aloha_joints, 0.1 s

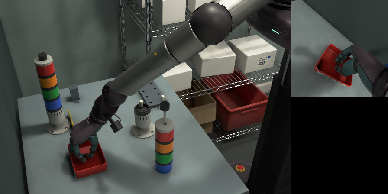R joints -19 101 -45 54 -55 -23 101, 717 -9 25, 0 0 -100, 100 0 0, 9, tips 14 33 124, 24 58 126, 6 57 124, -10 43 56, -22 42 51. Torso joints 946. Base. Camera 803 772 833, -28 -75 -60, -93 36 -2
[-0.334, 1.771, -0.779, 0.950, -0.963, -0.406, 1.770, 0.10, 0.014, 0.033, 0.124, 0.024, 0.058, 0.126, 0.006, 0.057, 0.124, -0.010, 0.043, 0.056, -0.022, 0.042, 0.051, 0.946, 0.000, 0.000, 0.000]

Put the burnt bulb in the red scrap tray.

[-0.335, 1.770, -0.780, 0.952, -0.961, -0.407, 1.768, 0.25, 0.014, 0.027, 0.124, 0.024, 0.067, 0.125, 0.006, 0.065, 0.125, -0.010, 0.041, 0.062, -0.021, 0.040, 0.055, 0.946, 0.000, 0.000, 0.000]
